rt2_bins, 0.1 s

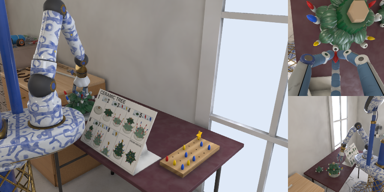R 284 356 922, 1 34 -94, 100 -9 -2, 9, tips 0 -13 146, 10 6 147, -11 6 146. Base. Camera 25 -1152 1514, 37 85 -37, 92 -40 1

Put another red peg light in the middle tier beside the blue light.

0 128 129 125 128 128 128 255 128 128 128 128 128 128 128 128 128 128 128 128
